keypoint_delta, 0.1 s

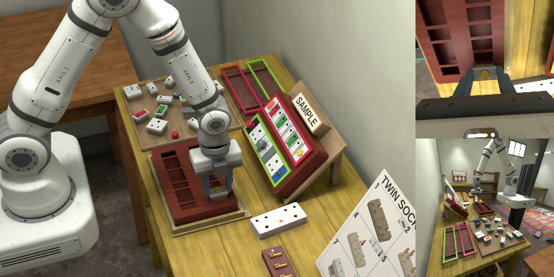R -42 1148 1154, 0 100 0, 96 0 28, 42. Base. Camera 1225, -4 65 76, 100 6 0

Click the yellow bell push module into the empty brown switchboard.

R500513500510501502492500497 B500500500
